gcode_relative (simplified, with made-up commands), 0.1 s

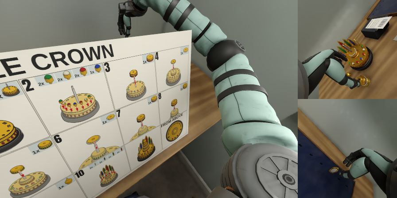R 710 -303 115, 0 0 -100, 100 0 0, 20, tips 13 23 105, 20 56 105, 6 56 105. L 436 326 167, 0 -1 -100, -99 17 0, 46, tips 13 1 104, 13 -80 105, 5 -37 62. Base. Head -35 35. Camera 237 -50 369, 44 -47 -76, -54 -82 19

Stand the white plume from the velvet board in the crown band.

T1 G91 G1 X2.9 Y1.2 Z-13.5 A0.0 B0.0 C0.5 S19.7
T2 G91 G1 X0.0 Y0.0 Z0.0 A0.0 B0.0 C0.0 S46.6
